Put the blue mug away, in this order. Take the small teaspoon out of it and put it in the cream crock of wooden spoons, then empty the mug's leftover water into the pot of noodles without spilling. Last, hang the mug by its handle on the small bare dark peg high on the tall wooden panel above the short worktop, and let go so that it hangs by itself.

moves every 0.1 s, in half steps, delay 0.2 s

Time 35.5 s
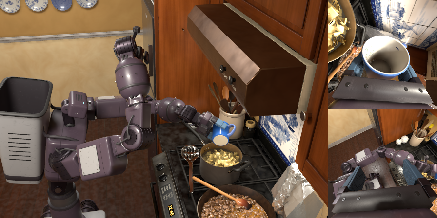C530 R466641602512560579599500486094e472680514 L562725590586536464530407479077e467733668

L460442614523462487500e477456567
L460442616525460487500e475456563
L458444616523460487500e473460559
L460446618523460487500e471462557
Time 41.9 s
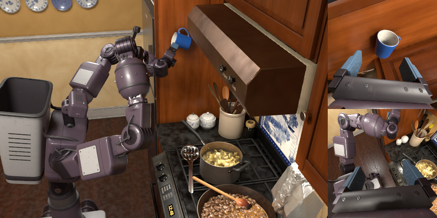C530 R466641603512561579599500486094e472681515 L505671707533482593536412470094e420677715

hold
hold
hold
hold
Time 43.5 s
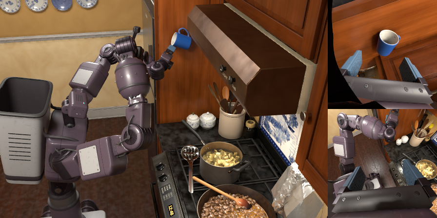C530 R466641603512561579599500486094e472680515 L502673705535482592536412469094e418677716

done
